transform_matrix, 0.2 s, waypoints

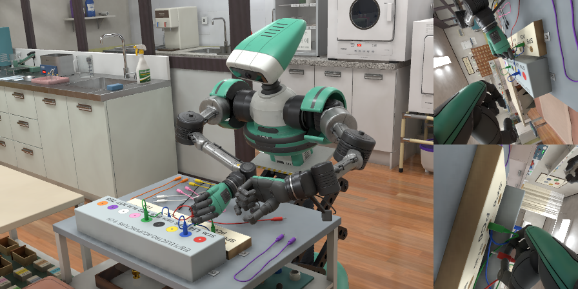R 653 94 73, 62 -68 -39, 76 64 7, 0, tips 18 35 106, 18 57 108, 7 45 62, -10 43 56, -22 42 51. L 739 343 176, 82 -38 -42, 42 91 0, 12, tips 17 -28 107, 17 -66 108, 6 -43 74, -10 -40 66, -22 -40 59. Base. Camera 1573 1043 676, -71 -64 -28, -66 75 -5
right matrix: -0.205 0.761 0.615 0.653 0.343 0.645 -0.683 0.094 -0.916 0.071 -0.394 0.073; gripper: 0.000; thumb: 0.018 0.035 0.106; index: 0.018 0.057 0.108; middle: 0.007 0.045 0.062; ring: -0.010 0.043 0.056; little: -0.022 0.042 0.051
left matrix: -0.385 0.420 0.822 0.739 0.178 0.908 -0.380 0.343 -0.906 0.000 -0.424 0.176; gripper: 0.012; thumb: 0.017 -0.028 0.107; index: 0.017 -0.066 0.108; middle: 0.006 -0.043 0.074; ring: -0.010 -0.040 0.066; little: -0.022 -0.040 0.059
base: 0.000 0.000 0.000

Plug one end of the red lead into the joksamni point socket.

right matrix: -0.198 0.761 0.618 0.653 0.340 0.645 -0.685 0.094 -0.919 0.074 -0.386 0.070; thumb: 0.019 0.042 0.103; index: 0.020 0.050 0.104; middle: 0.007 0.045 0.063; little: -0.021 0.041 0.051
left middle: 0.006 -0.044 0.073; little: -0.021 -0.040 0.059
